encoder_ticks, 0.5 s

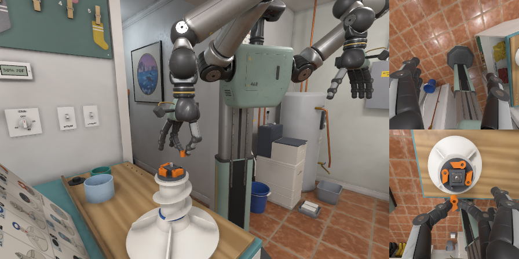R joints 126 -14 119 130 53 16 -56, 362 -425 264, -1 0 -100, -83 -56 1, 6, tips 0 -12 144, 23 77 145, 0 12 146, -23 78 145. L joints 144 37 -115 131 -69 38 -88, 382 153 412, 0 0 -100, 0 -100 0, 126, tips 0 76 145, 23 -74 147, 0 -74 147, -23 -74 147. Torso joints 919. Base. Camera 856 -541 425, -94 28 -20, 28 96 -1
3487,1894,3404,3526,2650,2230,1405,6,0,-12,144,23,77,145,0,12,146,-23,78,145,3690,2465,743,3542,1263,2483,1052,126,0,76,145,23,-74,147,0,-74,147,-23,-74,147,919,0,0,2048

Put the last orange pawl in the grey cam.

3476,1917,3420,3503,2639,2216,1408,0,0,0,139,23,77,145,0,-6,138,-23,78,145,3690,2466,744,3543,1263,2483,1052,126,0,76,145,23,-74,147,0,-74,147,-23,-74,147,919,0,0,2048
